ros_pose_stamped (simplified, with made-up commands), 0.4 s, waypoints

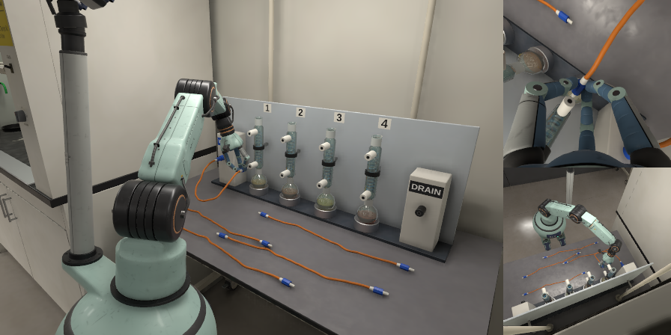R 570 287 153, 14 -27 -95, 0 96 -27, 6, tips 0 -24 145, 5 2 146, -4 2 147. Base. Camera -368 -545 629, 72 59 -35, 63 -77 -1
pose: {position: {x: 0.5696, y: 0.2867, z: 0.1529}, orientation: {x: -0.011, y: 0.988, z: -0.136, w: 0.070}}
gripper: {position: 0.0063}
thumb: {thumb_x: 0.0000, thumb_y: -0.0235, thumb_z: 0.1447}
index: {index_x: 0.0048, index_y: 0.0020, index_z: 0.1462}
middle: {middle_x: -0.0043, middle_y: 0.0018, middle_z: 0.1467}
base: {forward: 0.0000, left: 0.0000, turn_left: 0.000}

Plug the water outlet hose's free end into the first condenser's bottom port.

pose: {position: {x: 0.5896, y: 0.2870, z: 0.1535}, orientation: {x: -0.015, y: 0.988, z: -0.135, w: 0.071}}
gripper: {position: 0.0450}
thumb: {thumb_x: 0.0000, thumb_y: 0.0098, thumb_z: 0.1235}
index: {index_x: -0.0347, index_y: -0.0202, index_z: 0.0997}
middle: {middle_x: 0.0361, middle_y: -0.0215, middle_z: 0.0981}
base: {forward: 0.0004, left: 0.0001, turn_left: -0.001}
